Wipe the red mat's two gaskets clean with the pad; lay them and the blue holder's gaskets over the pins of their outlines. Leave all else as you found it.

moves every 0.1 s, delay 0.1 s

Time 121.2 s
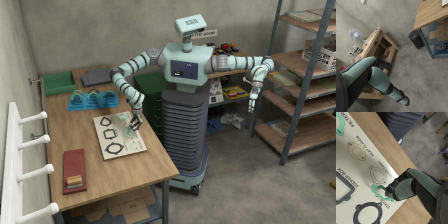C533 R452759598438571469570569518000t512532604i518540605m503543604e429704665 L626726615500600500529500596081t513510603i518411604m503411605e668693701

R521513474493508503500
R513516484495505502500
R505516493
R500510498
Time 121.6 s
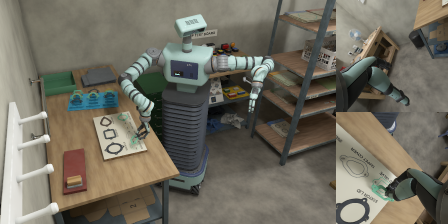C533 R460765588432567470569572505000t512532604i518540605m503543604e438709659 L626726615500600500529500596081t513510603i518411604m503411605e668693701

hold
hold
hold
hold
hold
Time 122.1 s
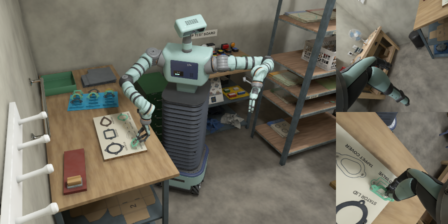C533 R460767588432566469569573505000t512532604i518540605m503543604e439709659 L626726615500600500529500596081t513510603i518411604m503411605e668693701

hold
R498498502
hold
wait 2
R501499501504500501500
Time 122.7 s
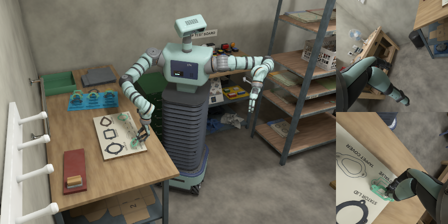C533 R460767588432566469569573505000t512532604i518540605m503543604e438709659 L626726615500600500529500596081t513510603i518411604m503411605e668693701

R501499501508498502500
R501503501508496502500
R500507502506496502500
R501509502503497502500
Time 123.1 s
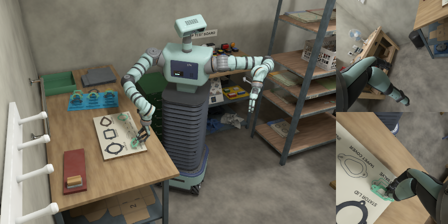C533 R460768588431568474567573515000t512532604i518541605m503543604e443708656 L626726615500600500529500596081t513510603i518411604m503411605e668693701

R501510502
R501509502
R501506502
R500503502
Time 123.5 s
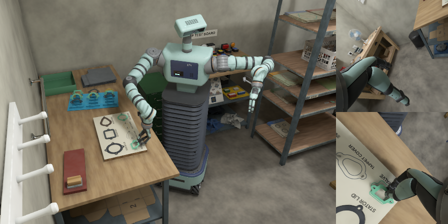C533 R461773588431567473565574517000t512532604i518541605m503543604e445711656 L626726615500600500529500596081t513510603i518411604m503411605e668693701

hold
hold
hold
Rt500496500i500503501m500505501
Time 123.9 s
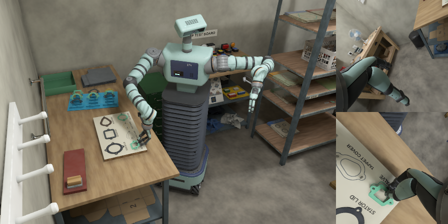C533 R461773588431567473565574517000t512532604i518541605m503543604e445711656 L626726615500600500529500596081t513510603i518411604m503411605e668693701

Rt501497499m501504501
Ri499503501m501504500
Rt501497499i499503501m501505501
Rt499495500i500503501
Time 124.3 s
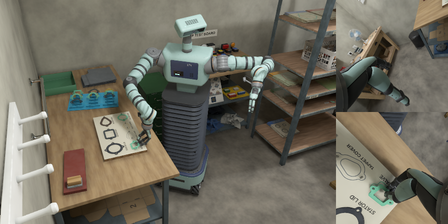C533 R461773588431567473565574517003t513529603i517545606m504546604e445711656 L626726615500600500529500596081t513510603i518411604m503411605e668693701

Rt499496501i501503501m499507503
Ri501503501m498507503
Ri501503501m498507503
Rt499500500
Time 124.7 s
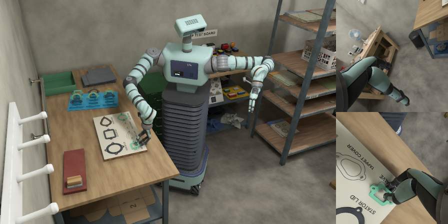C533 R461773588431567473565574517010t512525604i518548607m503547605e445711656 L626726615500600500529500596081t513510603i518411604m503411605e668693701

Rm498507503
hold
hold
Rm499506502
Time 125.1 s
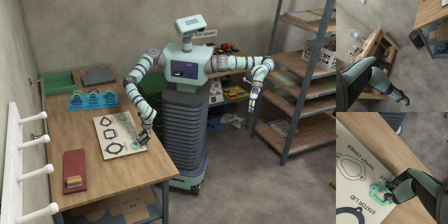C533 R461773588431567473565574517010t512525604i518549607m502548606e445711656 L626726615500600500529500596081t513510603i518411604m503411605e668693701

R501499501t501502500i499504499m501504499
R505497503m502505499
R509492505i500504499m502506499
R512484506i500501499
R502477512502498499500m500501501
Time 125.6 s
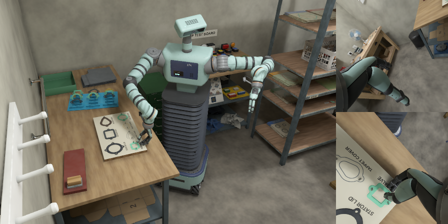C533 R463772589431567473565574517012t512527604i518552606m504551604e445710656 L626726615500600500529500596081t513510603i518411604m503411605e668693701

R483472523504495498500i500499499
R465476532506491497500
R455485539509488495500m500499500
R451493542511487495500m500499500
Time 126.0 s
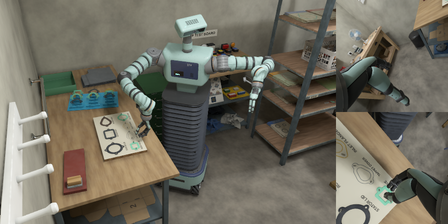C533 R456761600436571471565570529012t512527604i518551605m504553605e428702666 L626726615500600500529500596081t513510603i518411604m503411605e668693701

R451496542511486495500
R452496543511486495500
R451496543510486495500
R451497543511486495500
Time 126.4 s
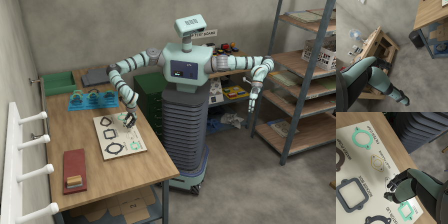C533 R436760619449580470562559552011t512527604i518552605m504552605e412696683 L626726615500600500529500596081t513510603i518411604m503411605e668693701

R451497542511485495500
R451497542511485495500
R451497542511486495500
R451497543511486495500
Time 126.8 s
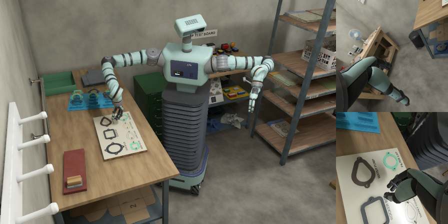C533 R415759637462589473552544573011t512527604i518552605m504552605e405690699 L626726615500600500529500596081t513510603i518411604m503411605e668693701

R451497543510485495500
R451497542510485495500
R451497542511486495500
R451497542511486496500
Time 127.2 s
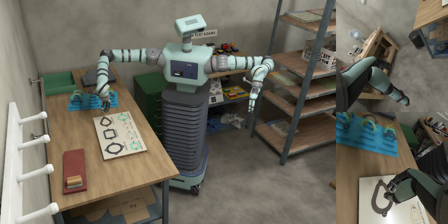C533 R395759656475595480537529588011t512527604i518552605m504552605e402684711 L626726615500600500529500596081t513510603i518411604m503411605e668693701

R451497542510485496500
R452497542510485495500
R452497542511486495500
R451497542511485496500
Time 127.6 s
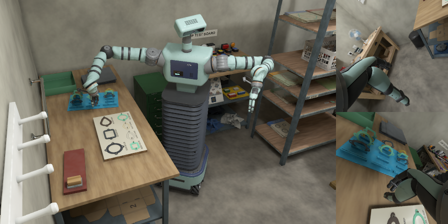C533 R377758673485598489521514597011t512527604i518552605m504552605e402682716 L626726615500600500529500596081t513510603i518411604m503411605e668693701

R452497542510485496500
R452497541510485496500
R453499540510486496500
R458502537509487497500
